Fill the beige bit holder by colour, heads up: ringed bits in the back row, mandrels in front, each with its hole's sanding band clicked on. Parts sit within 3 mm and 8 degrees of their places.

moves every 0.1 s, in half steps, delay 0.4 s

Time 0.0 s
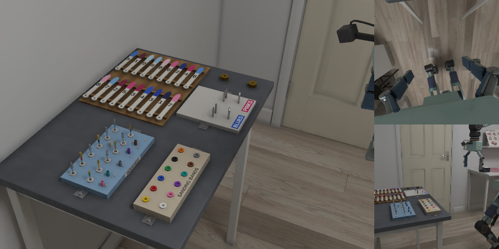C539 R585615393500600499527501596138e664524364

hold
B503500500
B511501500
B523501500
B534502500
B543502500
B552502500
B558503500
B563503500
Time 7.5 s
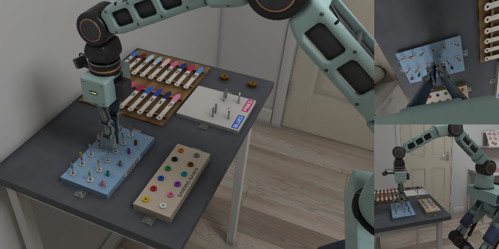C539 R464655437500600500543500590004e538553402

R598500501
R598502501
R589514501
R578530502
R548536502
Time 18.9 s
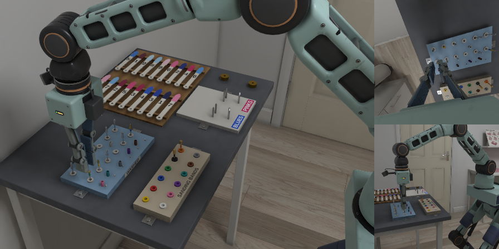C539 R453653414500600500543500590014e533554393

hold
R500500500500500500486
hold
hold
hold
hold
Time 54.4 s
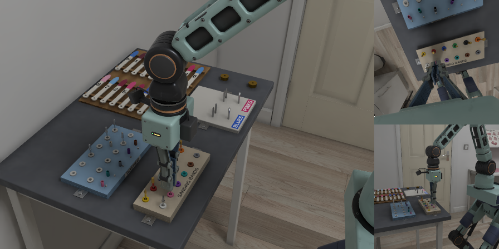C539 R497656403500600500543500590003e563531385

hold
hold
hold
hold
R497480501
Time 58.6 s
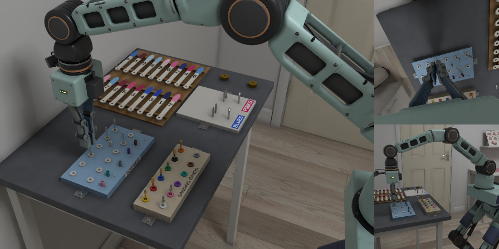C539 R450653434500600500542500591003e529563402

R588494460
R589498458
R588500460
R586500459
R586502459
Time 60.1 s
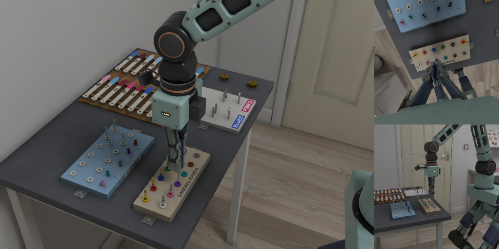C539 R501650410500600499543500590003e568529387

R500516500
R500520500
R500520500
R500518500
R500510500
hold
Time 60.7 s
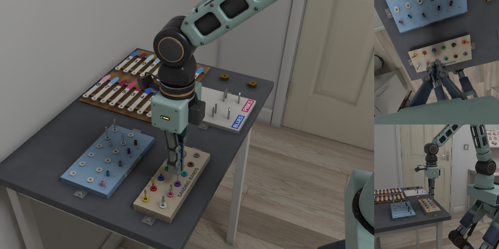C539 R501652410500600499543500590003e566530387

hold
R500500500500500500510
R500500500500500500508
hold
hold
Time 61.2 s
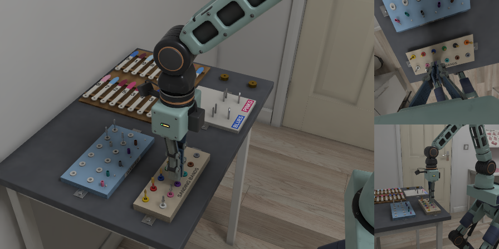C539 R501656410500600500543500590003e564531388

hold
hold
R498480504
R490462511
R469466534
R443482558
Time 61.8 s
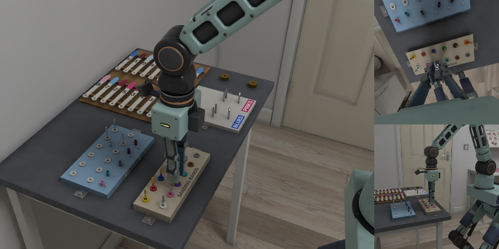C539 R501656410500600500543500590014e564531388

R432494571500500500500
R430498574
R431500572
R429502571
R433504569
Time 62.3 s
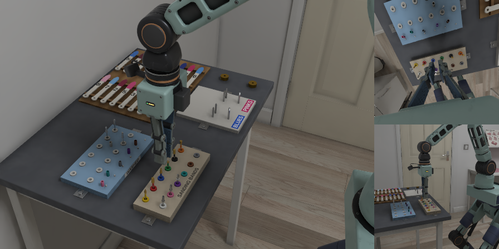C539 R492649419500600499543500590014e562532390

R440506564
R456508547
R472512528
R487506511
R496502503
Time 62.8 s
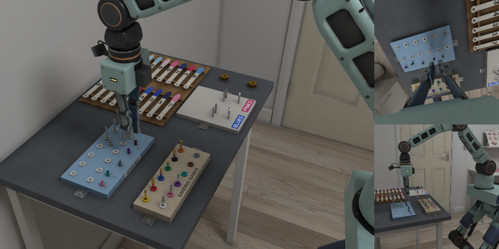C539 R473649439501600499543500590014e546545401

hold
hold
R500516500
R500528500
R500526500
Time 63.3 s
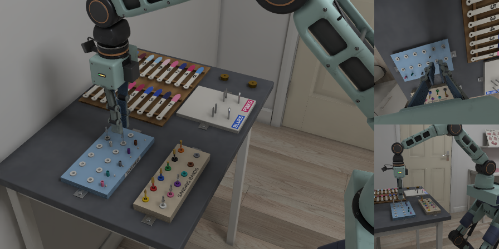C539 R468651444500600500543500590014e540552405

R500512500
hold
hold
R500500500500500500486
hold
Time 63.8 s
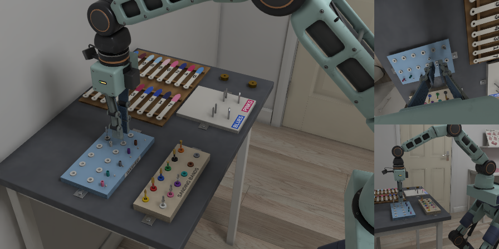C539 R468656444500600500543500590014e539553406

hold
hold
hold
hold
R500480500
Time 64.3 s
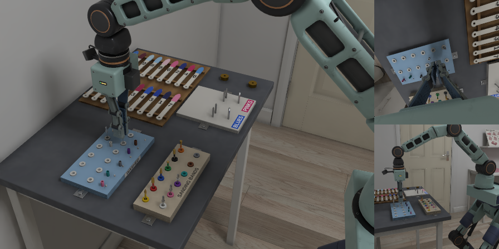C539 R468656444500600500543500590004e539553406

R504458497
R517438489
R533434476
R554452461
R570478448
R580494442
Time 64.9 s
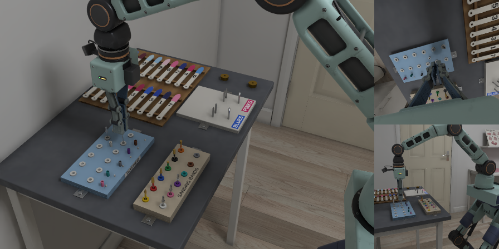C539 R468651444500600500543500590003e540551405

R580498442
R580502442
R577506443
R568520452
R554536461
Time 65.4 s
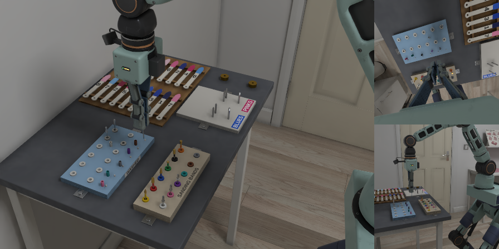C539 R483641433499600500543500590003e555537396

R533542476
R511534492
R501518498
hold
R500500500
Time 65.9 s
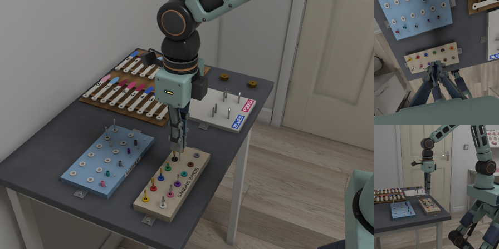C539 R503646419499600500543500590003e570529388

hold
hold
R500504500
R499508502
R500514500
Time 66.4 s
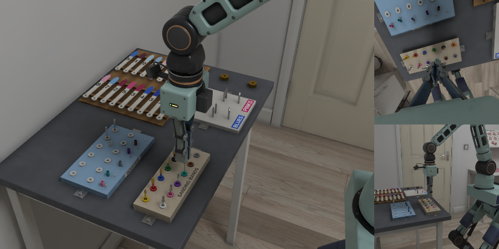C539 R504650418500600500543500590003e569529389

R500520500
R500520500
R500518500
R500510500
hold
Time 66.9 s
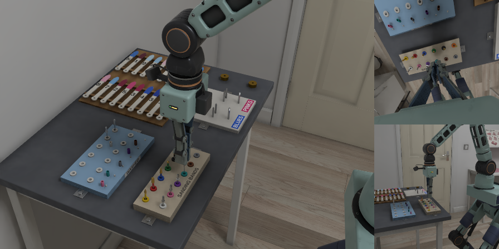C539 R504652418500600500543500590003e568529389

hold
R500500500500500500510
R500500500500500500508
hold
hold
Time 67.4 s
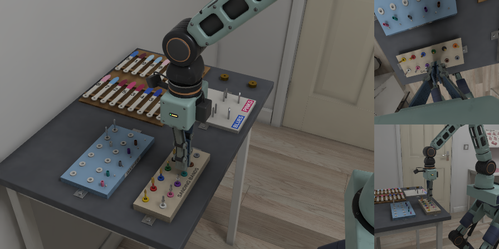C539 R504656418500600500543500590003e566530390

hold
hold
R497480501
R490464506
R465466525
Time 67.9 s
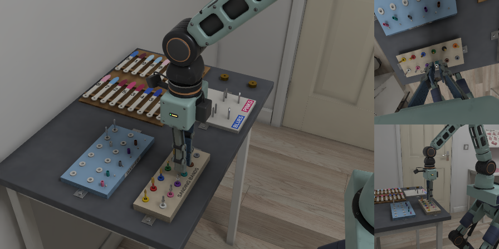C539 R504656418500600500543500590014e566530390

R437480544
R421494553
R418498554
R418500554
R420500555
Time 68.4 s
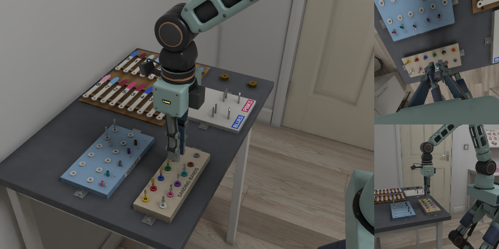C539 R499650422500600500543500590014e566530390

R420502555
R421502553
R421502552
R429504546
R449508534
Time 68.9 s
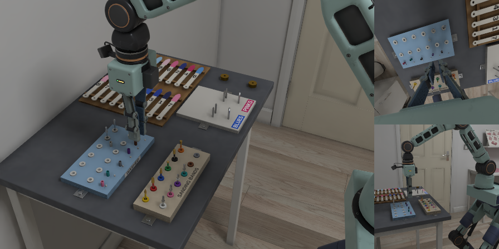C539 R476649437501600499543500590014e548542399

R469510520
R486506509
hold
hold
hold
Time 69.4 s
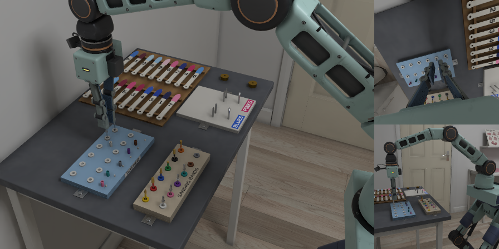C539 R459651448501600499542500591014e534560408

R500514500
R499528502
R499526502
R500512500
hold
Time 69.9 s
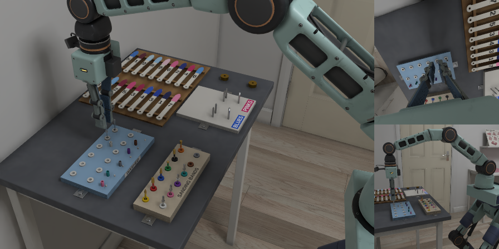C539 R458651449500600500542500591014e533562409

hold
R500500500500500500486
hold
hold
hold
hold
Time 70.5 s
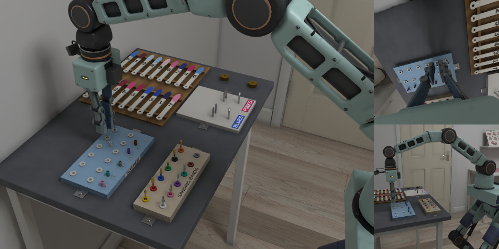C539 R458656449500600500542500591014e532563409

hold
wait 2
R500480500
R503458499
R518438491
R536434483
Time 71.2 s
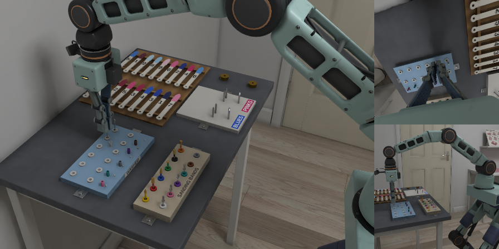C539 R458656449500600500542500591003e532563409

R560452470
R578480462
R586494459
R589498458
R589500458
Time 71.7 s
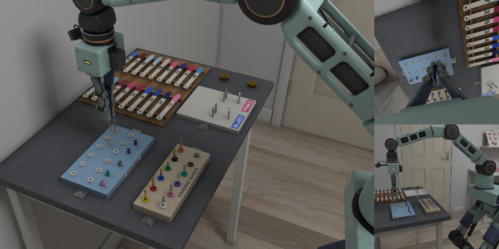C539 R461644447500600500542500591003e537555407

R586500459
R588500460
R586506459
R577522464
R562538471
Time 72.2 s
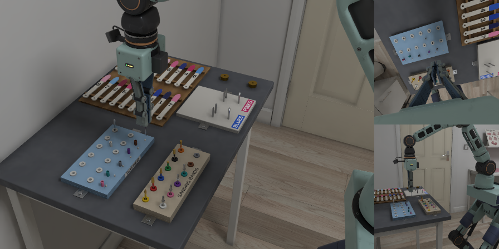C539 R485641436499600500543500590003e556537398

R535540484
R512532495
R503520499
hold
hold
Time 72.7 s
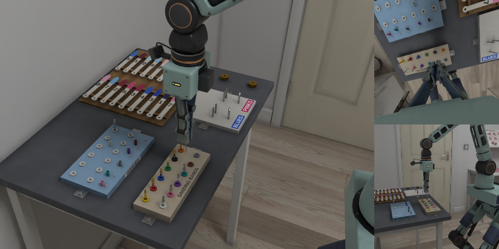C539 R506646426499600500543500590003e571529390

hold
R498504499
R498508499
R500514500
R500520500
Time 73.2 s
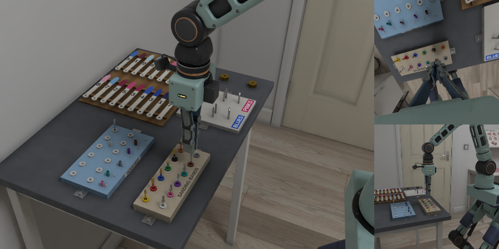C539 R508651426500600499543500590003e570529391

R500522500
R500518500
R500510500
hold
hold
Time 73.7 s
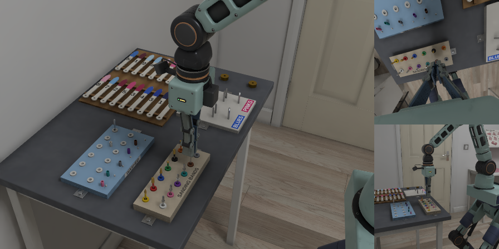C539 R508653426500600500543500590003e568530392

R500500500500500500510
R500500500500500500508
hold
hold
hold
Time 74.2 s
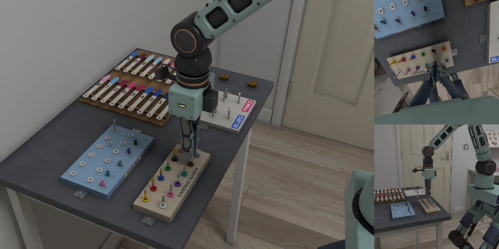C539 R508656426500600500543500590003e567530392

hold
R497480501
R490464506
R465466525
R436480546
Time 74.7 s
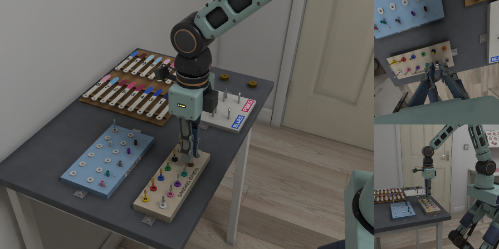C539 R508656426500600500543500590014e567530392

R421494553
R419500553
R421500553
R420500555
R420500555
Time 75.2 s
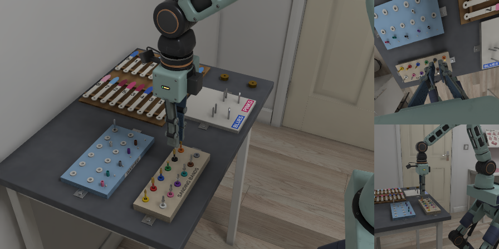C539 R498649432500600499543500590014e564532394

R419502553
R421502552
R430504549
R448508536
R469512520
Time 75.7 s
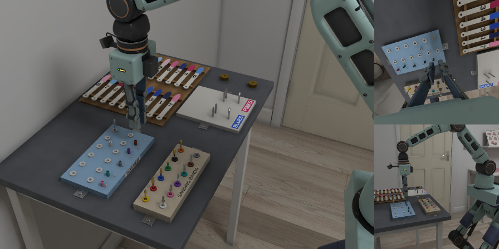C539 R476649447501600499543500590014e546546404

R486506509
R495502504
hold
hold
R500514500
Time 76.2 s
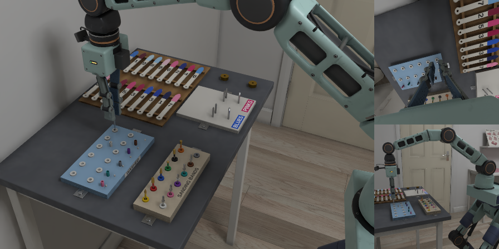C539 R461651457501600499542500591014e534562412

R500528500
R498526499
R498512499
hold
hold
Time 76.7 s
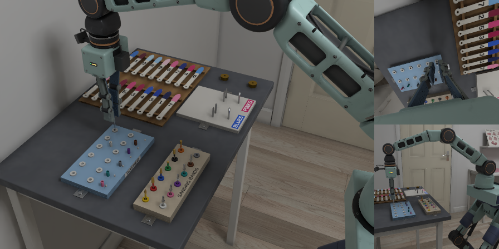C539 R461653457500600500542500591014e534563413

R500500500500500500486
hold
hold
hold
hold
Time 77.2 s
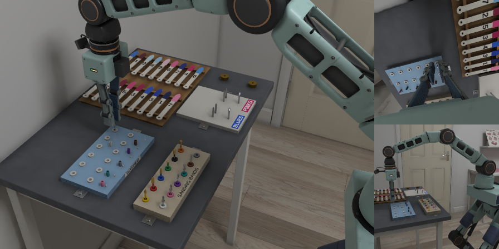C539 R461656457500600500542500591014e533564413

hold
R500480500
R503458499
R517436493
R535428484
R559448472
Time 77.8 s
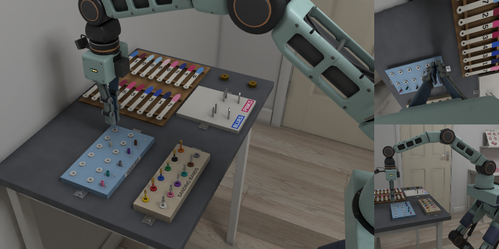C539 R461656457500600500542500591003e533564413

R578478462
R587494457
R589498458
R591500459
R591500459
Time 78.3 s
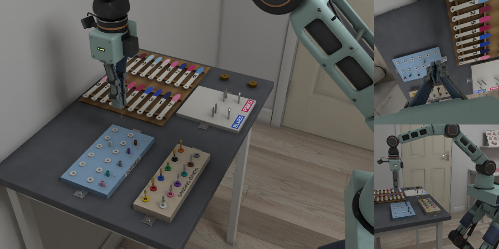C539 R469641453499600500543500591003e542552408

R589500458
R586506459
R577524465
R559542472
R533546483
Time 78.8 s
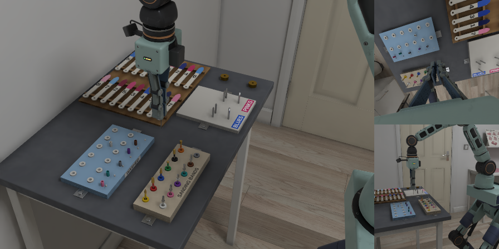C539 R493641442499600500543500590003e561535398

R510534494
R501518498
hold
hold
hold
